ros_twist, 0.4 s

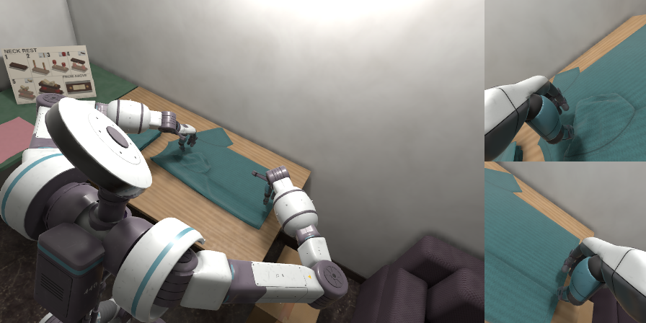R 732 -254 876, -18 0 -98, 98 1 -18, 36, tips 21 30 153, 30 86 155, 6 86 155. L 787 260 868, 1 0 -100, -99 11 -1, 36, tips 22 -30 153, 30 -86 154, 6 -87 155. Base. Camera -182 -416 2027, 65 24 -72, 48 -86 15

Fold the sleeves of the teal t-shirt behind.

right_twist: {linear: {x: 0.000, y: 0.000, z: 0.000}, angular: {x: 0.00, y: 0.00, z: 0.00}}
right_gripper: {position: 0.036}
right_thumb: {thumb_x: 0.000, thumb_y: 0.000, thumb_z: 0.000}
right_index: {index_x: 0.000, index_y: 0.000, index_z: 0.000}
right_middle: {middle_x: 0.000, middle_y: 0.000, middle_z: 0.000}
left_twist: {linear: {x: -0.075, y: 0.069, z: -0.027}, angular: {x: 0.01, y: 0.01, z: 0.20}}
left_gripper: {position: 0.036}
left_thumb: {thumb_x: 0.000, thumb_y: 0.000, thumb_z: 0.000}
left_index: {index_x: 0.000, index_y: 0.000, index_z: 0.000}
left_middle: {middle_x: 0.000, middle_y: 0.000, middle_z: 0.000}
cmd_vel: {linear: {x: 0.000, y: 0.000}, angular: {z: 0.000}}
